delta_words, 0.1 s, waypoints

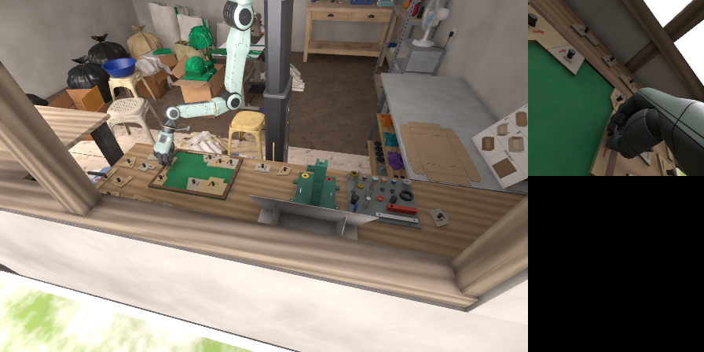R -536 849 984, -16 99 5, -27 0 -96, 7, tips 19 42 149, 31 68 150, 8 68 150, -14 51 70. Base. Camera 886, -2 70 71, 100 2 0

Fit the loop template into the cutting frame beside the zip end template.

R open 3t500498500i500502500m500502500r500500500 B501500500
